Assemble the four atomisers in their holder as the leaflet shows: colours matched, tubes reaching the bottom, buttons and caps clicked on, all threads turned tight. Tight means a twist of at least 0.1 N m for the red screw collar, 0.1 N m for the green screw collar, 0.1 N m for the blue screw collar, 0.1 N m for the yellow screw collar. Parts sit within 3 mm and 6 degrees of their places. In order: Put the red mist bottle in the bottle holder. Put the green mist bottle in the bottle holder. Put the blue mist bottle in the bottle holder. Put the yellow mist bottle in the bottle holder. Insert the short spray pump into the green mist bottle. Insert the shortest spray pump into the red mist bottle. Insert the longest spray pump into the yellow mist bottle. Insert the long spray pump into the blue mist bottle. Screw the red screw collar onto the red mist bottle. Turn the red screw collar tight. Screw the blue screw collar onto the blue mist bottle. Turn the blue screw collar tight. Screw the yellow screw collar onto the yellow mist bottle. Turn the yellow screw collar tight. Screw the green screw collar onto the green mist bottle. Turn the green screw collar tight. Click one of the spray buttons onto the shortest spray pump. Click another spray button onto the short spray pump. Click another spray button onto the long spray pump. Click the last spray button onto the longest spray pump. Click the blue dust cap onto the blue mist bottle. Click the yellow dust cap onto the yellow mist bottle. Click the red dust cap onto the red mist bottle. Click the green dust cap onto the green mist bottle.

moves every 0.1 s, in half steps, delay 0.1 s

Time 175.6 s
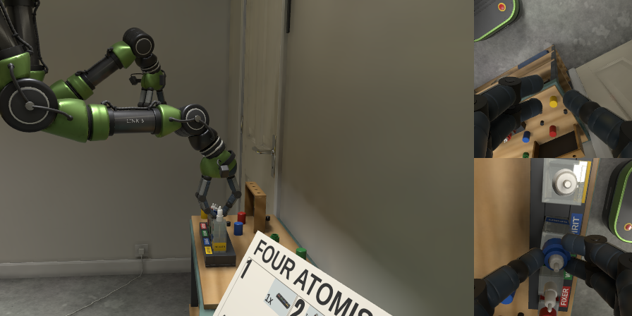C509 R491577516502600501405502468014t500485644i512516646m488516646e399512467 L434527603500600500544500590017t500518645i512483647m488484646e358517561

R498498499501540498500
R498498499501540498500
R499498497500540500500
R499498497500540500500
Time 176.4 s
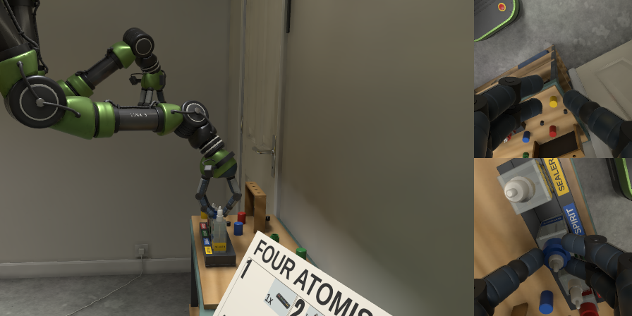C509 R491577516502600500401502516014t500485644i512516646m488516646e401510471 L434527603500600500544500590017t500518645i512483647m488484646e358517561

R498496499500532500500
R499498497500524500500
R499498497500518500500
R499498497500516500500
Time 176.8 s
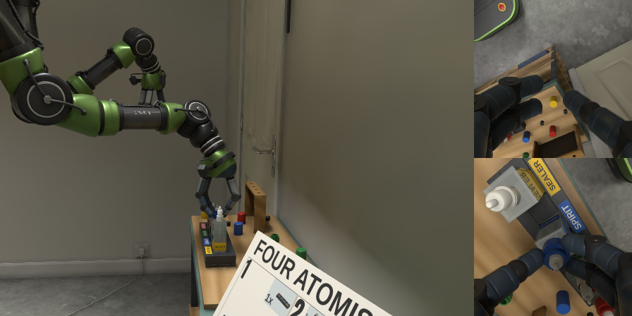C509 R491577516502600500407502537014t500485644i512516646m488516646e403509473 L434527603500600500544500590017t500518645i512483647m488484646e358517561

R498498499501514498500
R498498499500498500500
hold
hold
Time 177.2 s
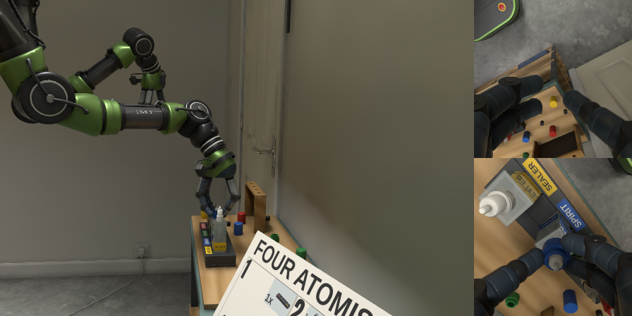C509 R491577516502600500410502544014t500485644i512516646m488516646e404508474 L434527603500600500544500590017t500518645i512483647m488484646e358517561

hold
hold
R499498497501512498500
R499498497501522498500
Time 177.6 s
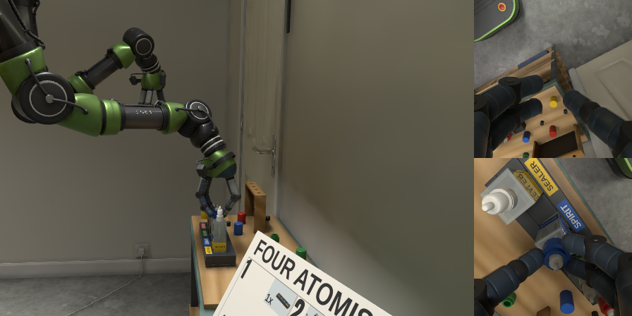C509 R490577516501600500409501540014t500485644i512516646m488516646e403508473 L434527603500600500544500590017t500518645i512483647m488484646e358517561

R499498497500530500500
R498498499500530500500
R498498499500522500500
hold
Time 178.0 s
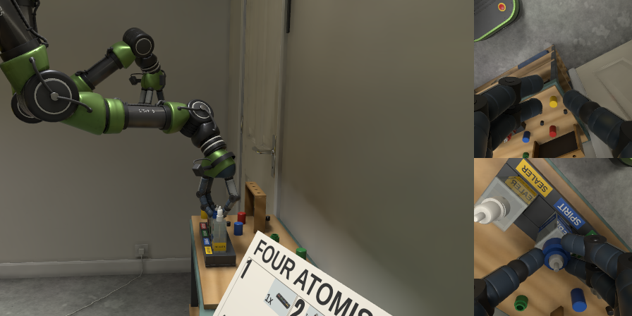C509 R490577516502600500416501554014t500485644i512515646m488517646e405507475 L434527603500600500544500590017t500518645i512483647m488484646e358517561

hold
Rt500520490m500481492
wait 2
Rt500511496i500491497m500490497
Rt500501500i500500501m500500501
Rt500499500i500502500m500501500
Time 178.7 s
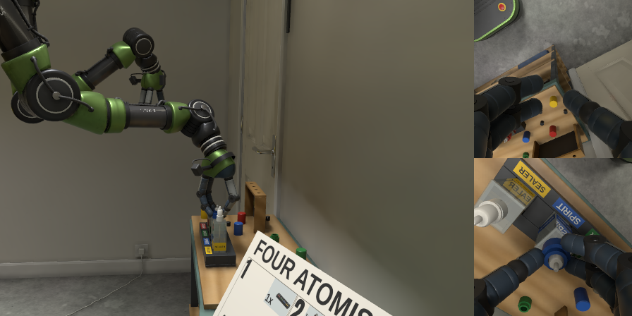C509 R490577516502600500417501556015t500484644i512515646m488517646e406507476 L434527603500600500544500590017t500518645i512483647m488484646e358517561

Rt500498500i500503500m500502500
Rt500497499i500504499m500503499
Rt500494500i500507500m500505500
Rt500493501i500507500m500505500
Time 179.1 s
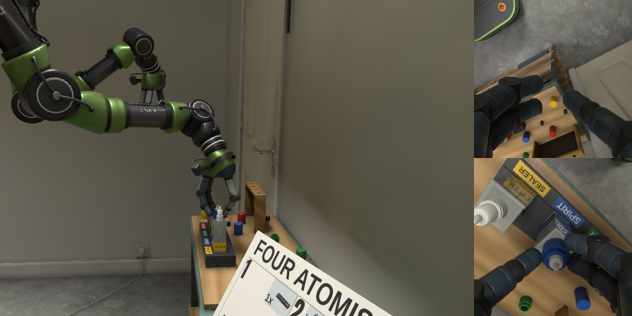C509 R491577516502600500418501557021t500481644i512519646m488520646e406507476 L434527603500600500544500590017t500518645i512483647m488484646e358517561

Rt500495501i500504500
Ri500502500
hold
R497488497
R497470497
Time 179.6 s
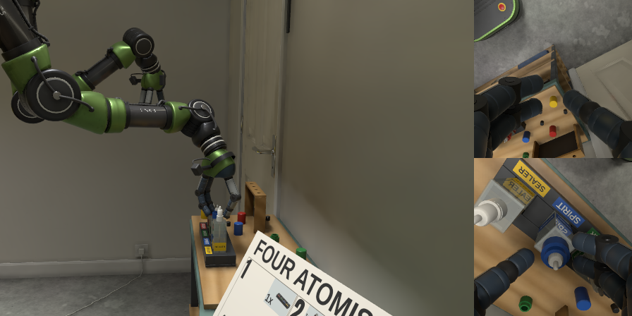C509 R491577516502600500418501557033t500475645i512525646m488525647e406507476 L434527603500600500544500590017t500518645i512483647m488484646e358517561

R502448494500498500500
R509428492500492500500
R529424482500486500500
R557432468500482500500
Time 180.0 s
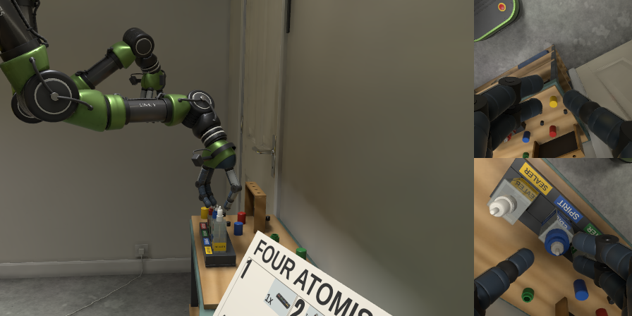C509 R491571516502600500417501556033t500475645i512525646m488525647e405507475 L434527603500600500544500590017t500518645i512483647m488484646e358517561

R582454455499480502500
R599478448499478502500
R604498446499478502500
R606506446500478500500
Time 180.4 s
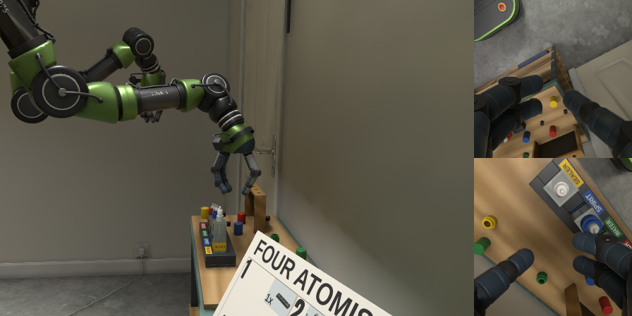C509 R503560509501600500411501546033t500475645i512525646m488525647e412504474 L434527603500600500544500590017t500518645i512483647m488484646e358517561

R599508448501478498500
R590506451501480498500
R574506459501484498500
R559504467501490498500
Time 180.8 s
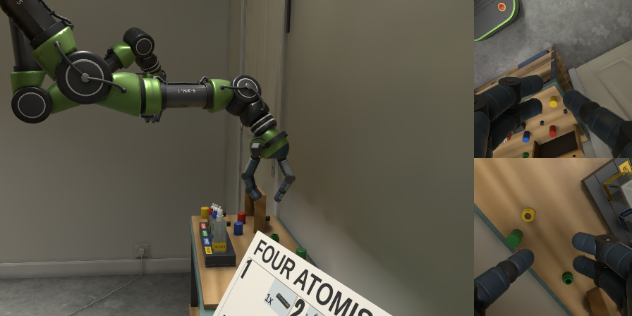C509 R521562501500600500406500534033t500475645i512525646m488525647e425497473 L434527603500600500544500590017t500518645i512483647m488484646e357517561

R541502478501494498500
hold
R506498496500498500500
hold
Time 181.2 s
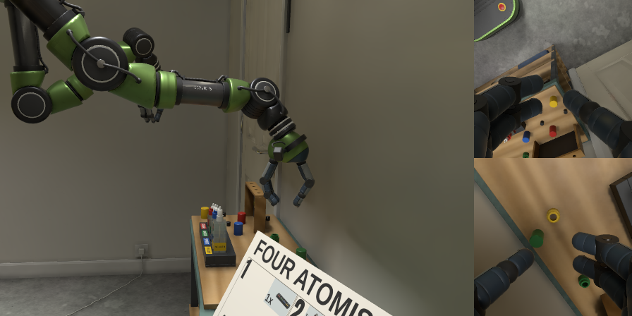C509 R530563497500600500404500529033t500475645i512525646m488525647e432491473 L434527603500600500544500590017t500518645i512483647m488484646e357517561

hold
hold
R499500497
R499508497e504506501 L498508499e504508501
R499520497e502520501 L498522499e504522501
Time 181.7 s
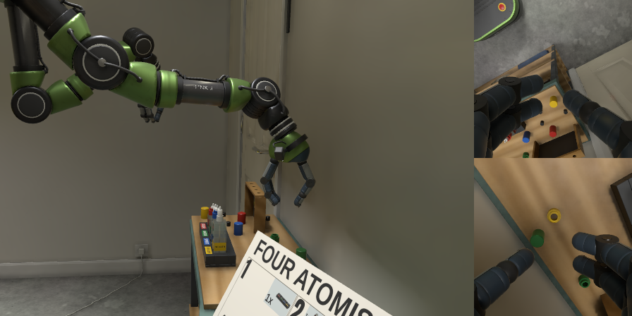C509 R530563496500600500404500529033t500475645i512525646m488525647e433491473 L434527603500600500544500590017t500518645i512483647m488484646e357517561

R496538499e502538501 L498540499e502540501
R496554499e504546501 L499554497e500550500
R498564499e506548502 L499562497e496554499
R498562499e506548502 L498562499e498554499
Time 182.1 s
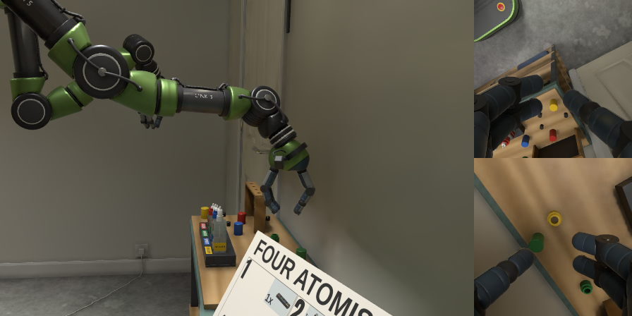C509 R530569496500600500404500529033t500475645i512525646m488525647e433496473 L434533603500600500544500590017t500518645i512483647m488484646e357522561

R498554499e504550501 L498554499e502554501
R498552499e504550501 L498552499e502554501
R498552499e504550501 L498552499e502554501
R498550499e504550501 L498552499e502554501
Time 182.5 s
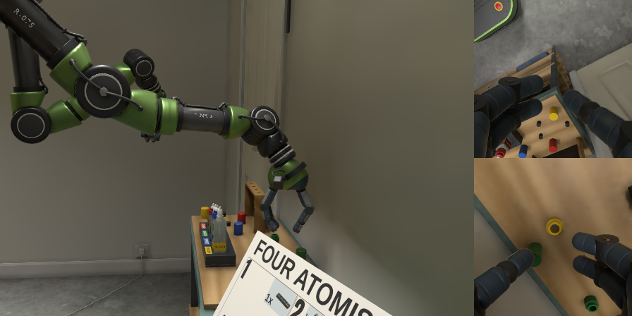C509 R530578496500600500404500529033t500475645i512525646m488525647e433506473 L434542603500600500544500590017t500518645i512483647m488484646e357532561

R498546499e500552500 L498546499e506552502
R496534499e498550499 L499534497e510548503
Re500532500 Le510532503
hold
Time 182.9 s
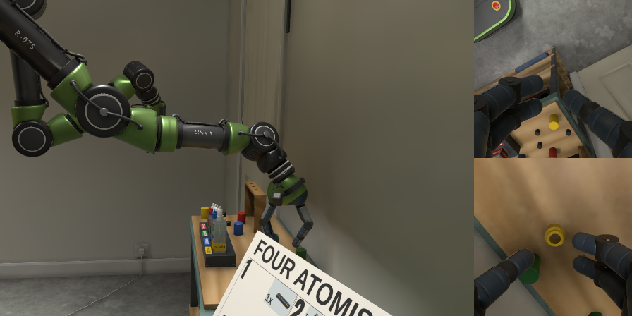C509 R530588496500600500404500529033t500475645i512525646m488525647e433515473 L434552603500600500544500590017t500518645i512483647m488484646e357541561

L496500499
hold
hold
hold
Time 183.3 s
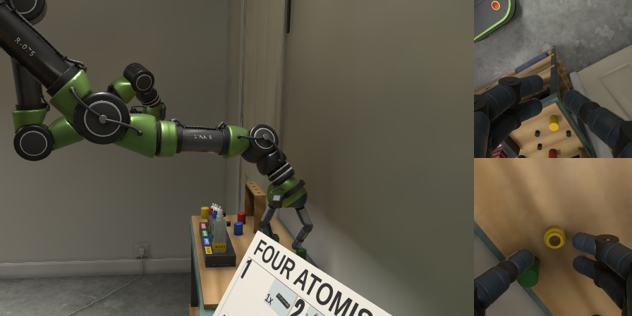C509 R530588496500600500404500529033t500475645i512525646m488525647e433517473 L434553603500600500544499590017t500518645i512483647m488484646e358543561

R501502498
R500514500
R500528500
R499538502
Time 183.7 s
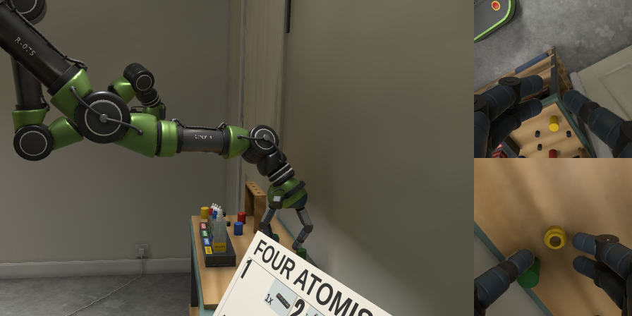C509 R530589496500600500404500529033t500475645i512525646m488525647e433516473 L434553603500600500544500590017t500518645i512483647m488484646e357543561

R499542502
R497538501
R496532499
R498520499
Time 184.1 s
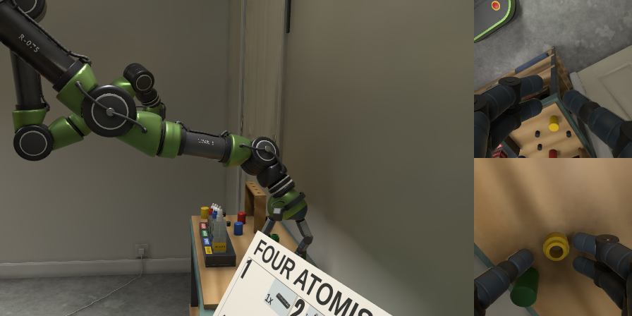C509 R530597497500600500404500529033t500475645i512525646m488525647e436513474 L434553603500600500544500590017t500518645i512483647m488484646e357543561

hold
hold
hold
hold
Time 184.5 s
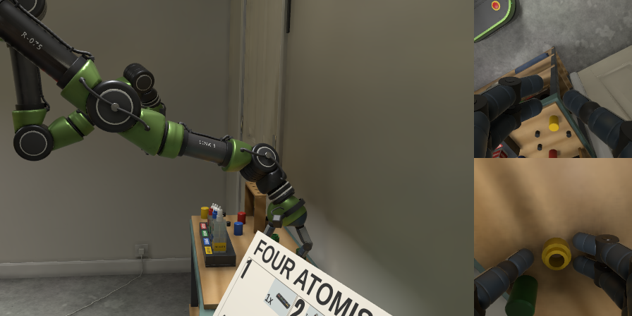C509 R530599497500600500404500529033t500475645i512525646m488525647e438511475 L434553603500600500544500590017t500518645i512483647m488484646e357543561

Rt500507500i500493500m500492500
Rt500501500i500499500m500499500
Rt500504499i500497499m500496499
Rt500504500i500496500m500495500
Rm500496500
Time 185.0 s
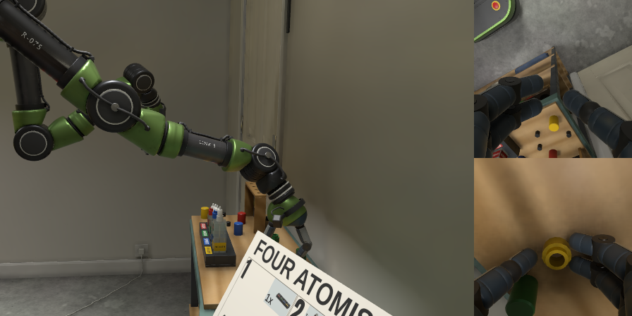C509 R531599497500600500404500529025t500478645i512521646m488521646e438511475 L434553603500600500544500590017t500518645i512483647m488484646e357543561

Rt500503501m500496501
Rt500504500i500496500m500496500
Rt500501500i500499500m500499500
Rt500503498i500498499m500497498
Rt500505498i500497499m500496498
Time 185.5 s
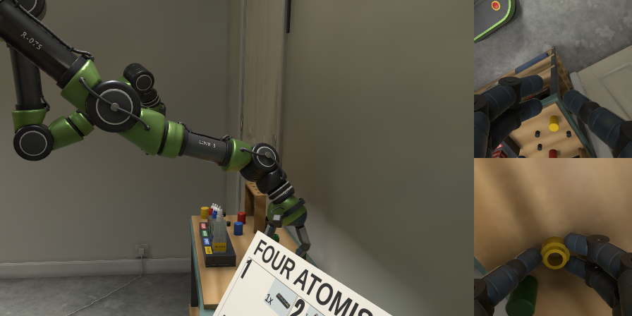C509 R531599497500600500404500529019t500482646i512518647m488517647e438511475 L434553603500600500544500590017t500518645i512483647m488484646e357543561

R497492497i500496499
R497480497
R496476499
R496482499
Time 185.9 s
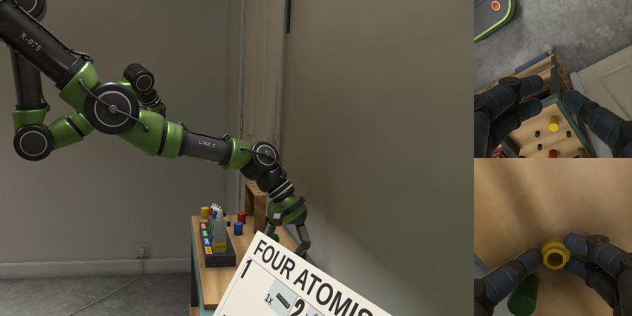C509 R531598497500600500404500529017t500482645i512518646m488516646e437512474 L434553603500600500544500590017t500518645i512483647m488484646e357543561

hold
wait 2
R498494499 L498496499
R496482499e502484501 L498484499e502484501
R496466499e502466501 L498466499e502468501
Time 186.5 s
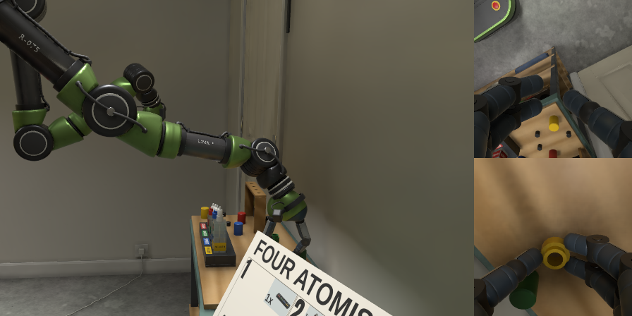C509 R530596497500600500404500529017t500482645i512518646m488516646e436514474 L434553603500600500544500590017t500518645i512483647m488484646e358543561

R497448497e500454500 L499450497e504454501
R497436497e498452499 L497436497e510448503
R497438497e498450499 L496438499e508448502
R498442499e502446501 L498444499e506448502
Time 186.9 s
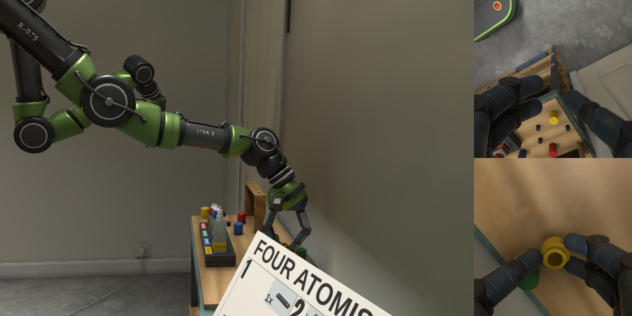C509 R530589497500600500404500529017t500482645i512518646m488516646e435508474 L434545603500600500544500590017t500518645i512483647m488484646e358536561

R498448499e504446501 L500448500e504448501
R498450499e504446501 L500450500e504450501
R496450499e504448501 L498450499e502450501
R496450499e502446501 L498450499e502450501
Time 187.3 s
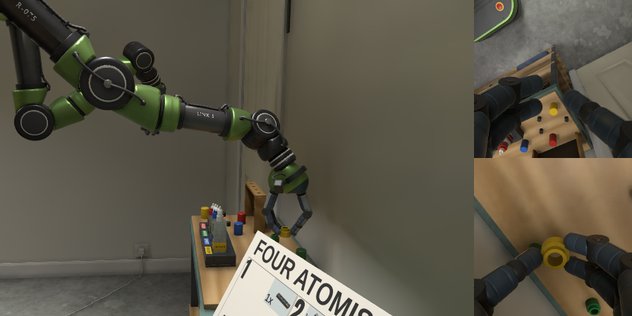C509 R531579497500600500404500529017t500482645i512518646m488516646e435500474 L434536603500600500544500590017t500518645i512483647m488484646e359528562

R496452499e504444501 L497452497e500450500
R497460497e510440503 L497462497e494450498
R499476497e510454503 Le494466498
Re508472502 L498492499
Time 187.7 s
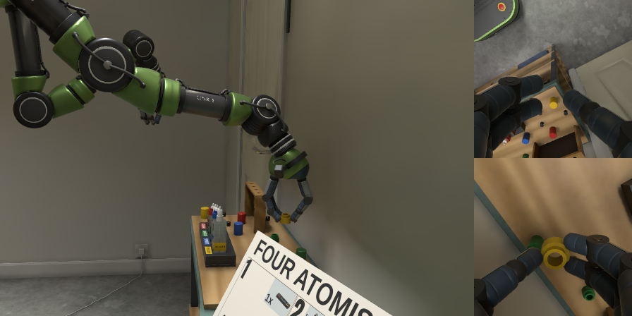C509 R530572497500600500404500529017t500482645i512518646m488516646e435491474 L434528603500600500544500590017t500518645i512483647m488484646e358519561

L498498499
hold
R498496499
hold
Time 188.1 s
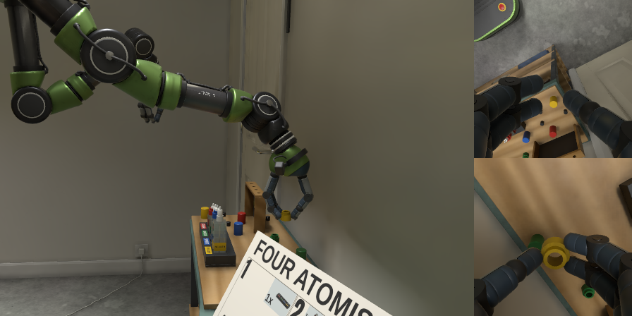C509 R531571497500600500404500529017t500482645i512518646m488516646e436488474 L434527603500600500544500590017t500518645i512483647m488484646e357517561

hold
R477488501501492498500
R453480503501484498500
R422470506500476500500
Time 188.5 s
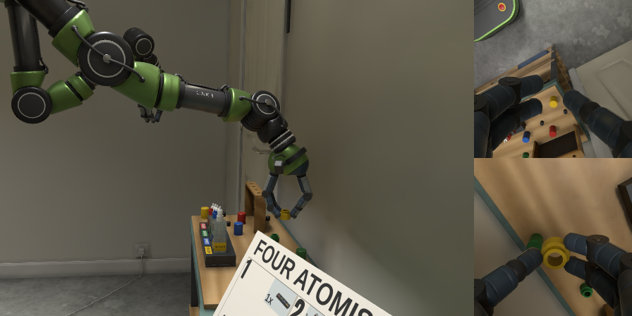C509 R530570497500600500404500528017t500482645i512518646m488516646e434489474 L434527603500600500544500590017t500518645i512483647m488484646e357517561

R400460509500470500500
R383454510500464500500
R374452511500460500500
R376460512499460502500
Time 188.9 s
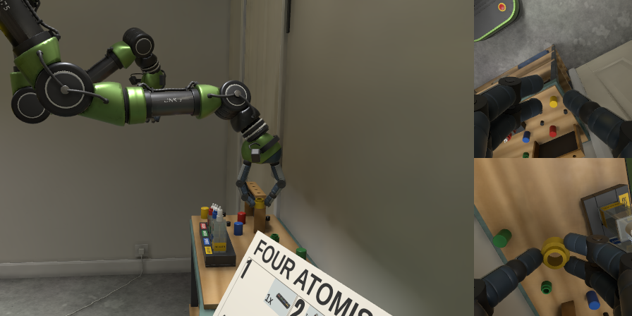C509 R512563499501600500400501509017t500483645i512518646m488516646e416504469 L434527603500600500544500590017t500518645i512483647m488484646e357517561

R387474511499464502500
R413502507499472502500
R444522505499480502500
R472524501501488503500
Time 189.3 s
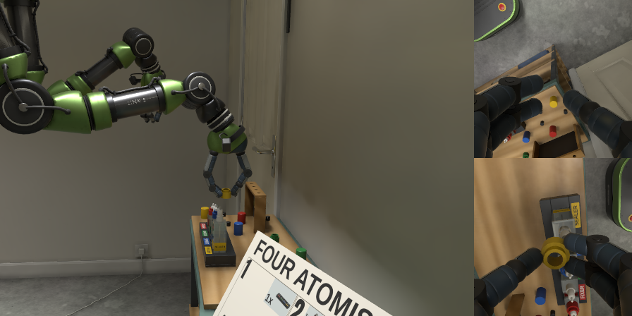C509 R496559501501600500401501490017t500483645i512518646m488516646e399512463 L434527603500600500544500590017t500518645i512483647m488484646e358517561

hold
hold
R496500499
hold
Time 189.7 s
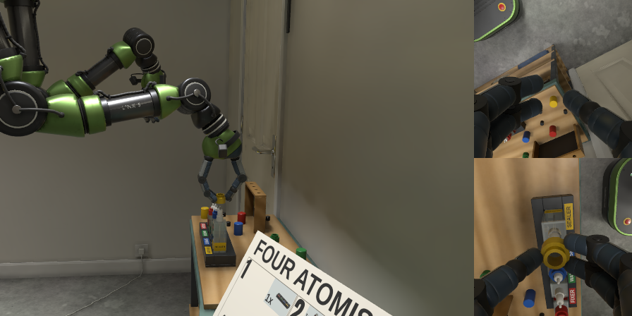C509 R493563501500600500401500485017t500483645i512518646m488516646e396513462 L434527603500600500544500590017t500518645i512483647m488484646e358517561

hold
R497502501496500501500
R499506504494500500500i500495498
R498510506
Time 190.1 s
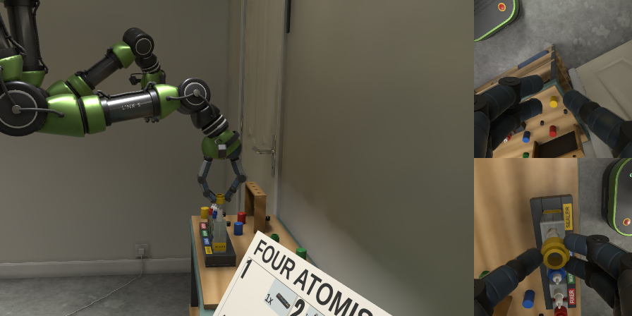C509 R492563501500600499401500485017t500483645i512518646m488516646e396513462 L434527603500600500544500590017t500518645i512483647m488484646e358517561

R499516504497500501500
R497520501
R498524499
R499526497
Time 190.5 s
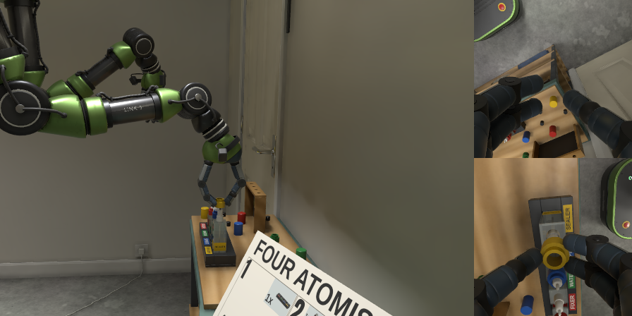C509 R492566502499600497401499485017t500482645i512517646m488516646e397513463 L434527603500600500544500590017t500518645i512483647m488484646e358517561

R499526497
R499522497
R498518499
hold
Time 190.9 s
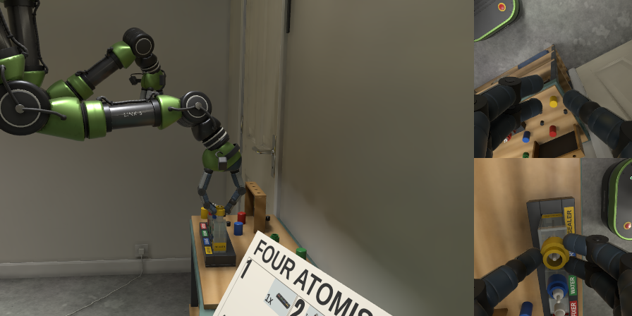C509 R492570502499600497401499485017t500482645i512517646m488516646e397513463 L434527603500600500544500590017t500518645i512483647m488484646e358517561

hold
R498502499
hold
hold
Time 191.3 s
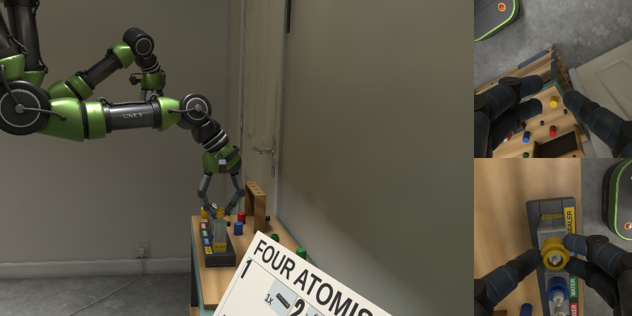C509 R492571502499600497401499485017t500482645i512517646m488516646e397513463 L434527603500600500544500590017t500518645i512483647m488484646e358517561

hold
Rt500508498i500494499m500494499
Rt500510497i500492498m500493498
R499500497501508498500m500492498
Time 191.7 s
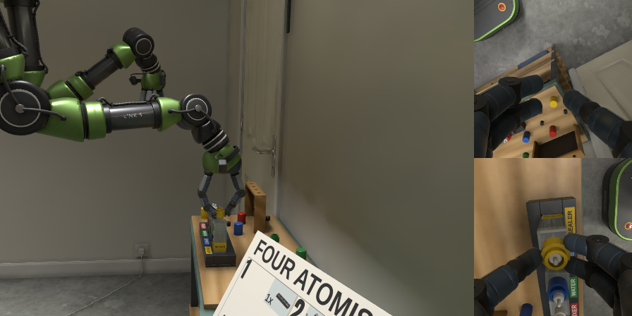C509 R492571502499600497401499485017t500483645i512518646m488517647e397513463 L434527603500600500544500590017t500518645i512483647m488484646e358517561

R499502497501524498500i500491497
R499502497503536499500t500508497
R499504497503544499500
R497504497503546499500
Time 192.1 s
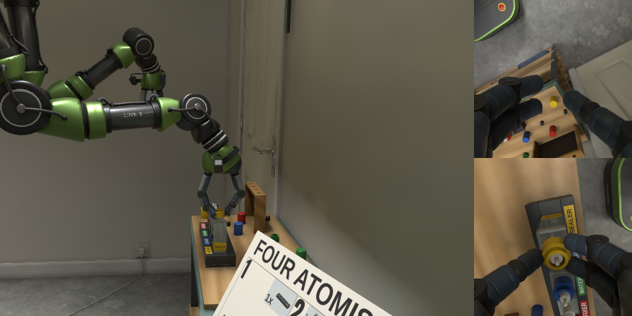C509 R492572502500600498400500499016t500484645i512518646m488517647e397513464 L434527603500600500544500590017t500518645i512483647m488484646e358517561

R497504497503548499500
R497504497503560499500
R497502497503580499500
R497502497500598500500
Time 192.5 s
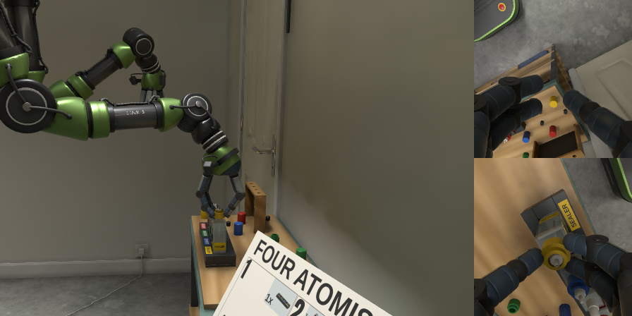C509 R492572501500600500405500530016t500483645i512517646m488516647e399512465 L434527603500600500544500590017t500518645i512483647m488484646e358517561

R498500499500608500500
R498500499498612499500
R497500497498614499500
R497500497498614499500
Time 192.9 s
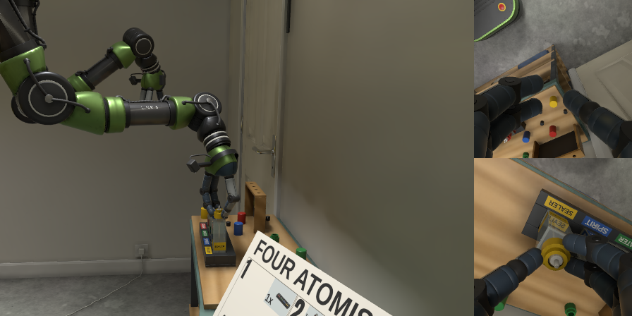C509 R492572501501600501441500581016t500483645i512517646m488516647e406508471 L434527603500600500544500590017t500518645i512483647m488484646e358517561

R497500497499612502500
R496500499499612502500
R496500499499612502500
R497500497499592502500
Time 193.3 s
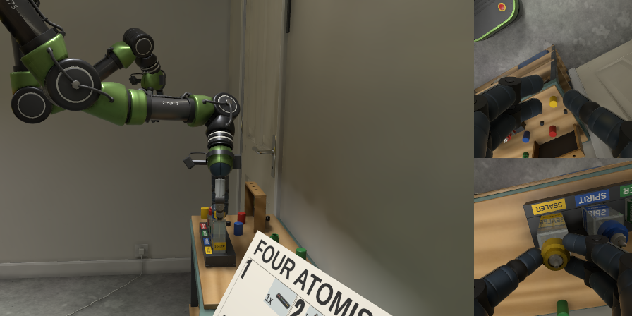C509 R492572501501600500504499600016t500483645i512517646m488516647e416502476 L434527603500600500544500590017t500518645i512483647m488484646e358517561

R497500497499556502500
hold
hold
hold
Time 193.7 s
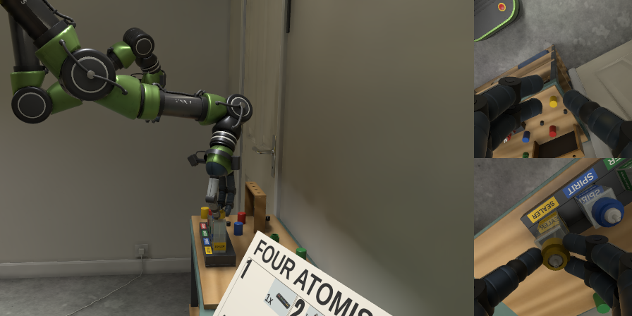C509 R492572501501600500537500593016t500483645i512517646m488516647e423497478 L434527603500600500544500590017t500518645i512483647m488484646e358517561

hold
Rt500507498i500494498m500494498
Rt500502499i500498499m500498499
Rt500499500i500501500m500501500
Rt500498500i500502500m500502500
Rt500497500i500504500m500503500
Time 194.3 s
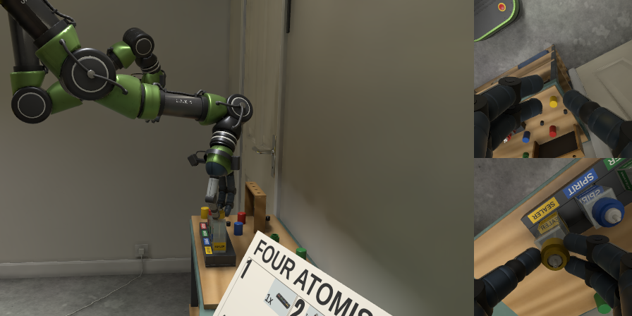C509 R492572501500600500537500593018t500482645i512517646m488517647e424496478 L434527603500600500544500590017t500518645i512483647m488484646e358517561

Rm500503500
Ri500501500
Rt500499500m500503500
R499498497500494500500t500499500i500500501
R499498497501460498500i500501501
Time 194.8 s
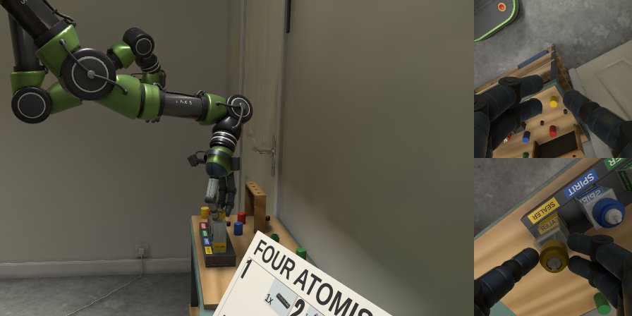C509 R492573501500600500537500593024t500479645i512521646m488520647e423497478 L434527603500600500544500590017t500518645i512483647m488484646e358517561

R499500497501422498500t500499500
R499502497500394500500
R499500497498382499500
R499500496498378499500
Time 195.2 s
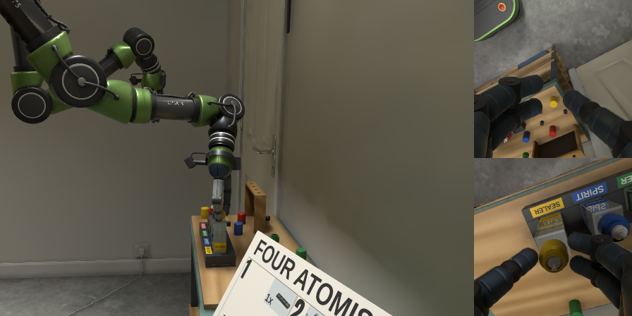C509 R492573501500600501510499600026t500478645i512521647m488522647e418501477 L434527603500600500544500590017t500518645i512483647m488484646e358517561

R499500496499378497500
R499500496499378497500
R499500497501378498500
R498500499501378498500
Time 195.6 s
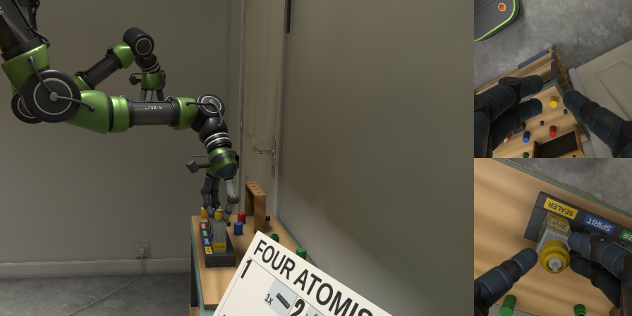C509 R492573501500600500434500575027t500478645i512521647m488522647e406508471 L434527603500600500544500590017t500518645i512483647m488484646e358517561

R498498499501380498500
R500498500501380498500
R500498500501386498500
R501498498501420496500
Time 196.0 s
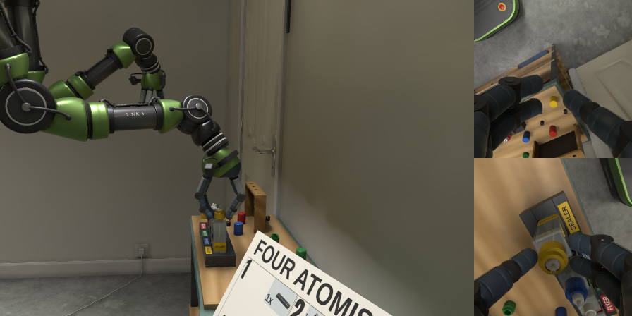C509 R492573501499600500402499521027t500478645i512521647m488522647e398512464 L434527603500600500544500590017t500518645i512483647m488484646e358517561

R501498498501458496500
hold
hold
hold
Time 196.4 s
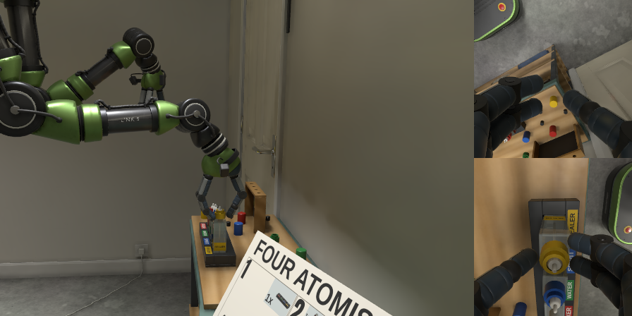C509 R493573501501600500403501477027t500478645i512521647m488522647e396513462 L434527603500600500544500590017t500518645i512483647m488484646e358517561

hold
Rt500504501i500495500m500495500
hold
Rt500505500i500495500m500495500
Rt500503499i500497499m500497499
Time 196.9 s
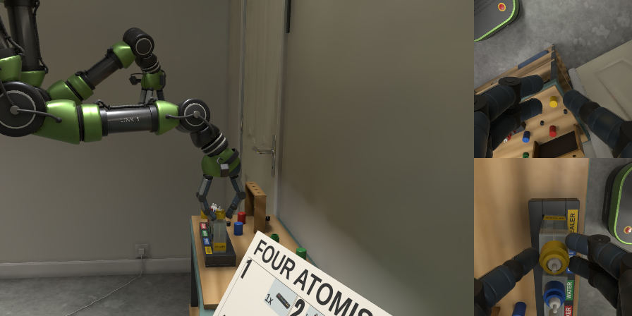C509 R492573501501600500403501477021t500480646i512518647m488519647e396513462 L434527603500600500544500590017t500518645i512483647m488484646e358517561

Rt500507497i500495498m500495498
Rt500510496i500492497m500493497
R498498499500522500500
R499498497500560500500m500492498
